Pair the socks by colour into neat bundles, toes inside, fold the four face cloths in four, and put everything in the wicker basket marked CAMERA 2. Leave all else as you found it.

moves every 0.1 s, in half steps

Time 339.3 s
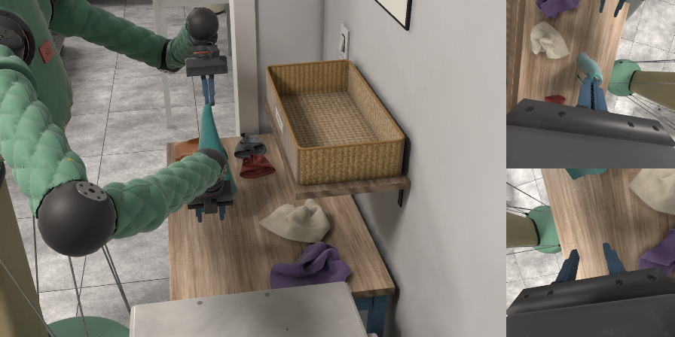C530 R464731581496593537599500511045e420635452 L464680642504595468401500489002e422689764

L496496520526500504500e550420518
L496498522526500504500e548422514
L496496522526500504500e546422512
L494496520526500502500e546422504
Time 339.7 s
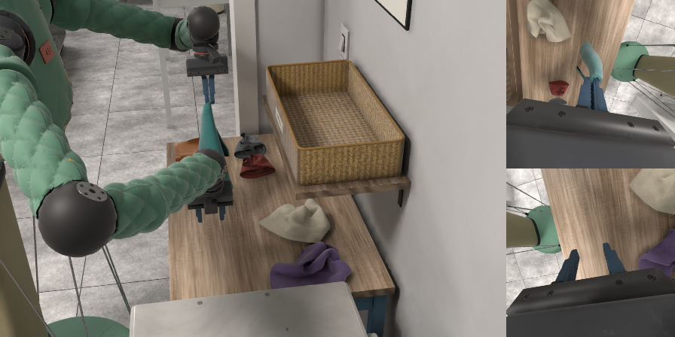C530 R464732581496593537599500511045e420635452 L464680646501599487401500489002e432671767

L494496520526500502500e544422500
L496496522526498504500e540424496
L496496522526498504500e540422492
L494496520526500504500e540422488
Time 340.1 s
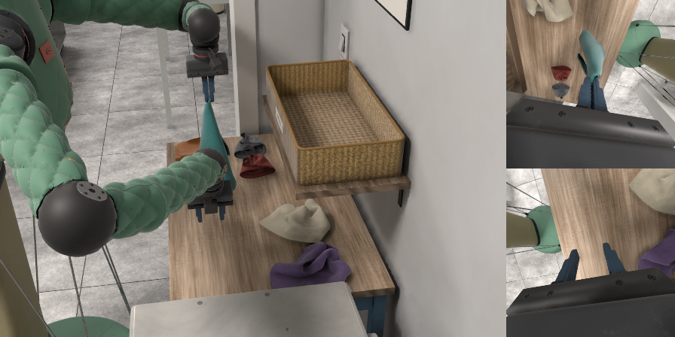C530 R464732581496593537599500511045e420635452 L464680650500600506401500489002e441655768

L494498520528500504500e538428488
L496496520526500504500e536428480
L496496520526500502500e534426480
L494496522526500502500e532426478
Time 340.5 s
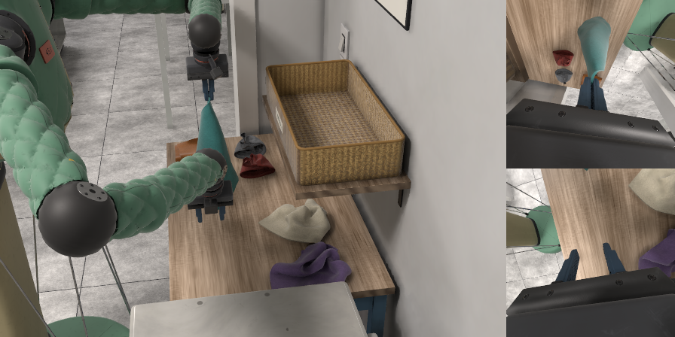C530 R464731581496593537599500511045e420635452 L463680654498597526401500489002e448638765

L494496522526500504500e530428476
L496496522528500504500e532426468
L496496520526500504500e530428464
L494498520526500502500e528430462
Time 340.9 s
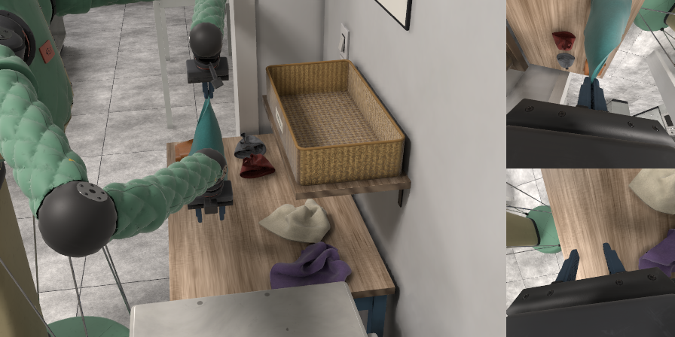C530 R464732581496593537599500511045e420635452 L463681658495589545401500489002e454622760

L494496520526500502500e526432462
L496496520526500504500e524434460
L496496516522500502500e522446462
Re508500506 L496496512516498502500e514462472
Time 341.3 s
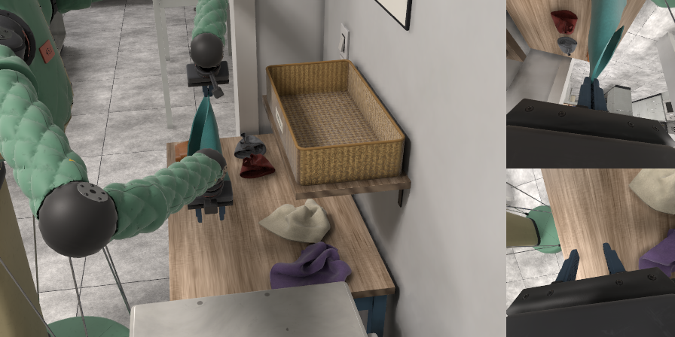C530 R464731581496593537599500511045e420635452 L462680662494580560401500489002e459608752

L496496508e508480482
hold
hold
hold
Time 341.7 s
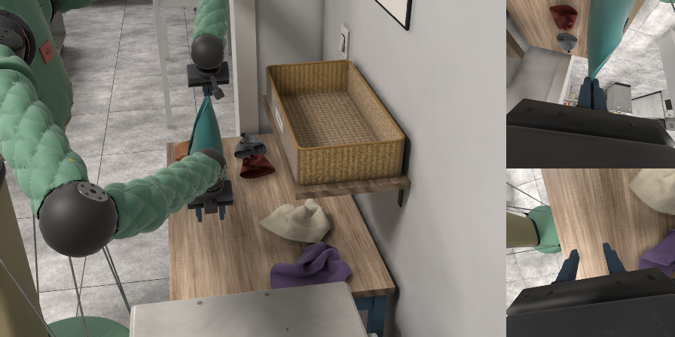C530 R464731581496593537599500511045e420635452 L462680662493579561401500489002e460605751

hold
hold
hold
hold
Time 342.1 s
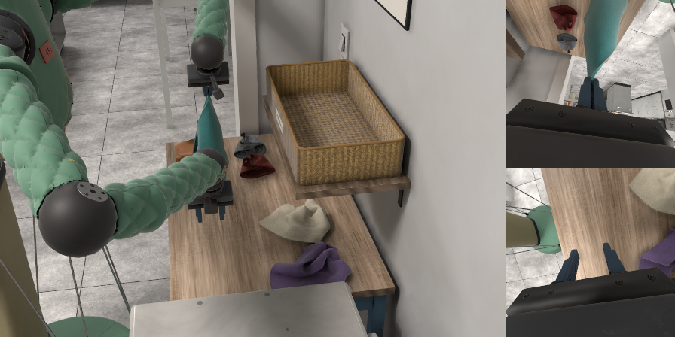C530 R464731581496593537599500511045e420635452 L462680662493579561401500489002e460605751

hold
hold
hold
L496498502
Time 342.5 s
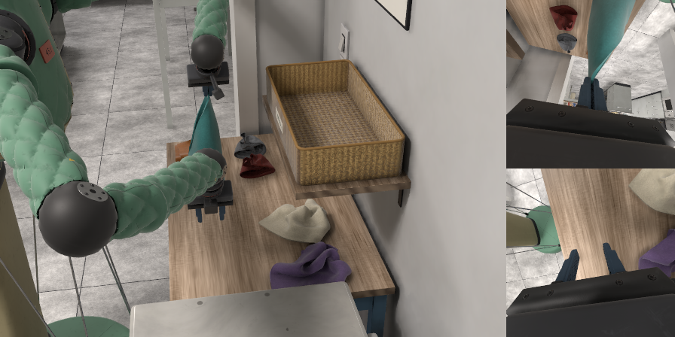C530 R464731581496593537599500511045e420635452 L462680662493579561401500489002e460605751

hold
L496498502
hold
hold
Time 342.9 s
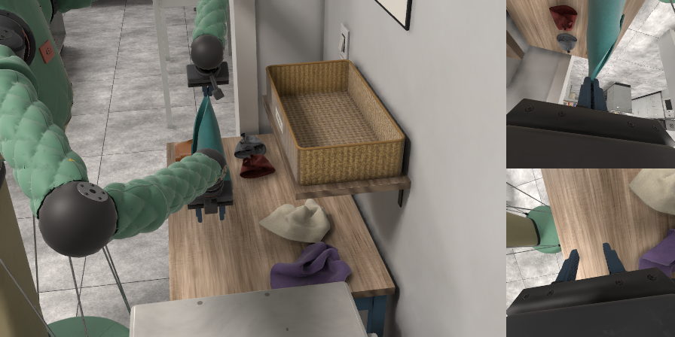C530 R464731581496593537599500511045e420635452 L462680662493579561401500489002e460605751

hold
hold
hold
hold
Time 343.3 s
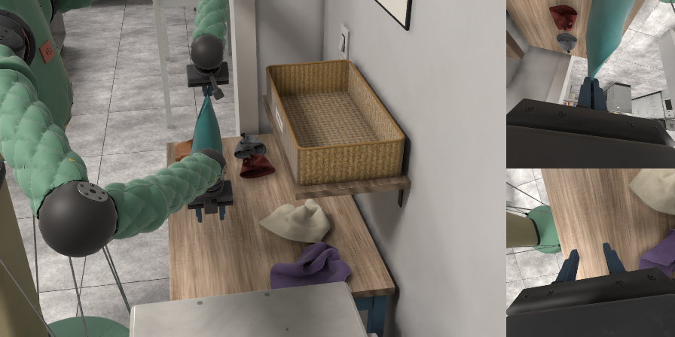C530 R464731581496593537599500511045e420635452 L462680662493579561401500489002e460605751

hold
hold
hold
hold
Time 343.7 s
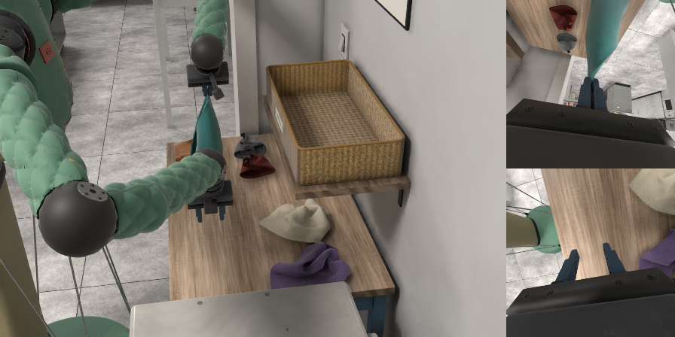C530 R464731581496593537599500511045e420635452 L462680662493579561401500489002e460605751

hold
hold
hold
hold
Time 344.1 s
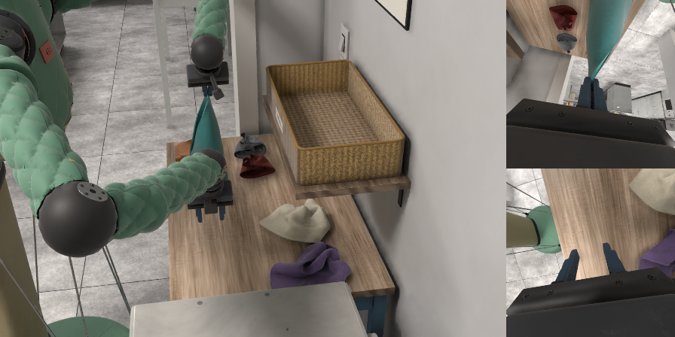C530 R464731581496593537599500511045e420635452 L462680662493579561401500489002e460605751

hold
hold
hold
hold
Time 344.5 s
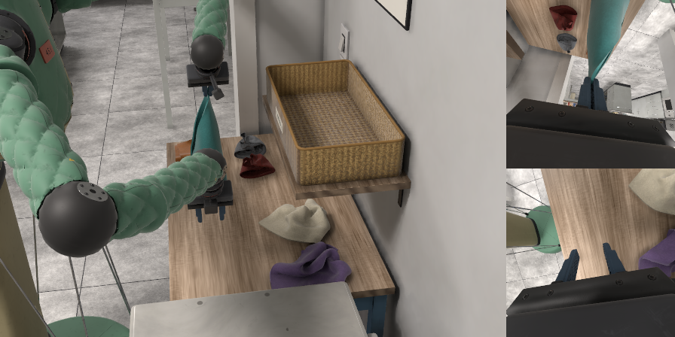C530 R464731581496593537599500511045e420635452 L462680662493579561401500489002e460605751

hold
hold
hold
hold
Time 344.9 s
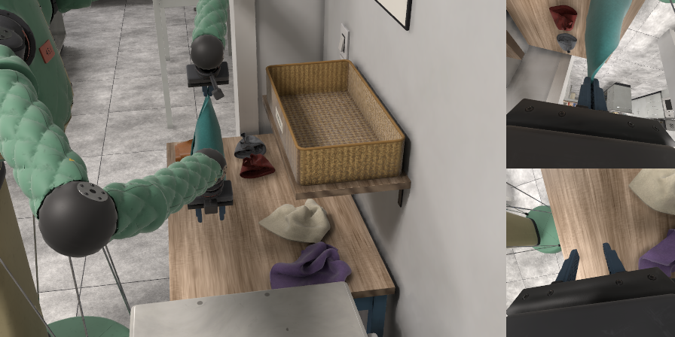C530 R464731581496593537599500511045e420635452 L462680662493579561401500489002e460605751

hold
hold
hold
hold
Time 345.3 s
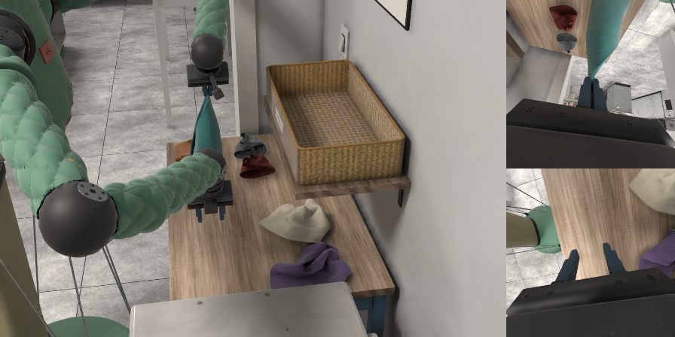C530 R464731581496593537599500511045e420635452 L462680662493579561401500489002e460605751

hold
hold
hold
hold
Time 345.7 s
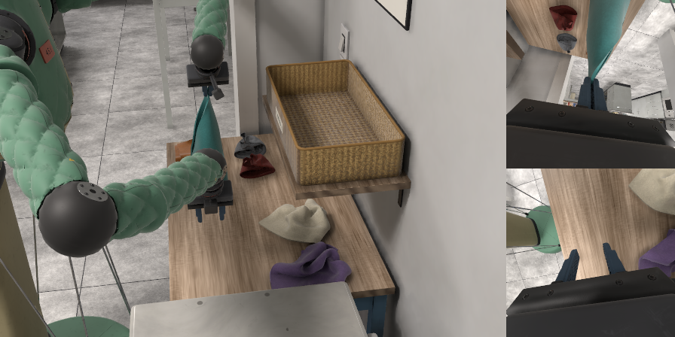C530 R464731581496593537599500511045e420635452 L462680662493579561401500489002e460605751

hold
hold
hold
hold
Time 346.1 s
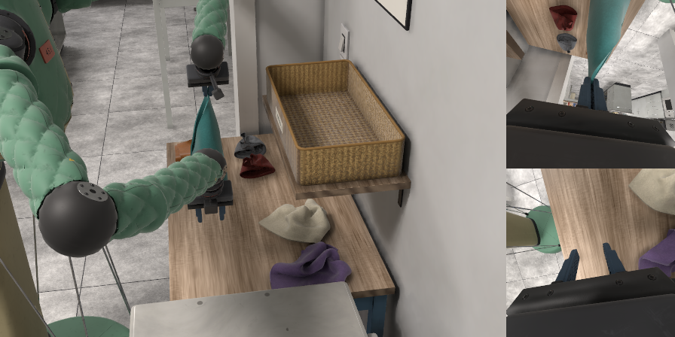C530 R464731581496593537599500511045e420635452 L462680662493579561401500489002e460605751

hold
hold
hold
hold
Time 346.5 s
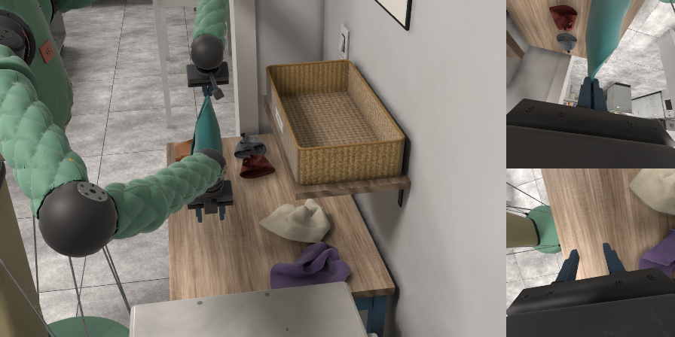C530 R464731581496593537599500511045e420635452 L462680662493579561401500489002e460605751

hold
hold
hold
hold
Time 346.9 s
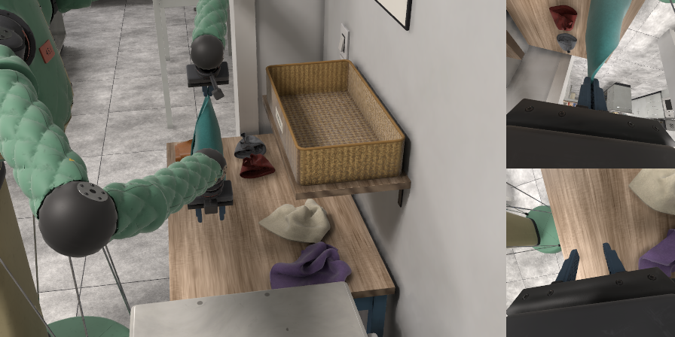C530 R464731581496593537599500511045e420635452 L462680662493579561401500489002e460605751

hold
hold
hold
hold
